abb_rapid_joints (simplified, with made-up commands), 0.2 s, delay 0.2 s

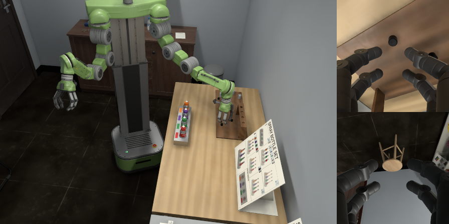R joints 32 -3 77 65 55 -140 -36, 522 -469 289, 43 -26 -87, 52 85 0, 40, tips 18 -28 146, 18 28 147, -18 28 146, -18 -28 146. L joints 26 46 20 29 32 -105 -48, 644 478 62, 11 8 -99, -58 82 0, 31, tips 19 23 147, 18 -23 147, -18 -23 147, -18 23 147. Torso joints 743. Base. Camera 1798 -293 1254, -72 24 -65, 30 95 2
T_ROB_R: MoveAbsJ [32.1,-2.7,77.0,64.9,54.8,-140.4,-36.0], v10, fine, tool0;
T_ROB_R: g_MoveTo 40.1;
T_ROB_R: Set_thumb [18.4,-28.0,146.5];
T_ROB_R: Set_index [18.4,28.1,146.6];
T_ROB_R: Set_middle [-18.4,28.5,146.3];
T_ROB_R: Set_ring [-18.4,-28.1,146.3];
T_ROB_L: MoveAbsJ [26.1,45.6,19.9,29.0,32.0,-105.3,-47.6], v10, fine, tool0;
T_ROB_L: g_MoveTo 30.7;
T_ROB_L: Set_thumb [18.8,23.5,146.8];
T_ROB_L: Set_index [18.4,-23.3,146.7];
T_ROB_L: Set_middle [-18.4,-22.7,146.6];
T_ROB_L: Set_ring [-18.4,22.9,146.6];
Set_torso [742.8];
Set_base [0.0,0.0,0.0];

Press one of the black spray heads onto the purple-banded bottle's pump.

T_ROB_R: g_MoveTo 40.4;
T_ROB_R: Set_middle [-18.4,28.3,146.3];
T_ROB_R: Set_ring [-18.4,-27.9,146.3];
T_ROB_L: MoveAbsJ [26.1,46.9,15.7,28.0,29.6,-99.9,-50.0], v100, fine, tool0;
T_ROB_L: g_MoveTo 30.5;
T_ROB_L: Set_index [18.4,-22.9,147.0];
T_ROB_L: Set_ring [-18.4,22.9,146.7];
Set_base [0.0,0.2,0.0];
